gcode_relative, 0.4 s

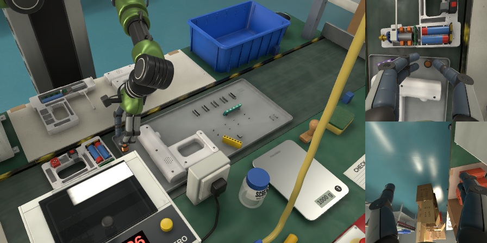R -4 -461 994, -4 -30 -95, 99 -14 0, 126, tips 0 -75 146, 12 74 147, -12 74 147. L 471 -1 810, 14 -40 -91, -99 4 -16, 27, tips 0 23 145, 12 -22 147, -12 -21 147. Base. Camera 1018 -201 1469, -55 41 -72, 57 82 4

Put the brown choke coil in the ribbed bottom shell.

T2 G91 G1 X0.0 Y0.5 Z-29.1 A0.0 B0.0 C0.0 S27.5
